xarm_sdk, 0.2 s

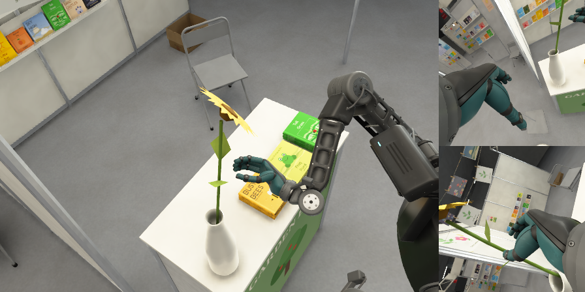R 578 -95 1593, 95 16 26, 21 -96 -18, 39, tips 15 19 124, 21 74 125, 4 74 126, -13 75 122. L 451 305 1641, 2 -4 -100, -97 22 -3, 96, tips 15 12 123, 21 -106 124, 4 -106 125, -13 -107 122. Base. Camera 483 511 2452, 15 -62 -77, -99 -11 -10
right.set_servo_cartesian([577.7, -94.6, 1593.5, -35.0, -71.7, -134.1])
right.set_gripper_position(349)
right.move_thumb(15.3, 19.5, 124.4)
right.move_index(20.8, 73.7, 125.4)
right.move_middle(4.1, 74.0, 125.6)
right.move_ring(-12.9, 75.0, 121.9)
left.set_servo_cartesian([450.8, 305.4, 1640.8, -178.3, -1.7, -102.8])
left.set_gripper_position(850)
left.move_thumb(15.0, 12.0, 123.1)
left.move_index(21.1, -105.6, 124.2)
left.move_middle(4.0, -106.2, 125.3)
left.move_ring(-12.6, -106.9, 121.5)
base.move(0.0, 0.0, 0.0)

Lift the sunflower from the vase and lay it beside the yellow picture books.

right.set_servo_cartesian([579.1, -94.9, 1593.5, -35.0, -71.7, -134.1])
right.set_gripper_position(228)
right.move_thumb(15.3, 31.5, 124.4)
right.move_index(20.8, 61.7, 125.4)
right.move_middle(4.1, 62.0, 125.6)
right.move_ring(-12.9, 62.0, 121.9)
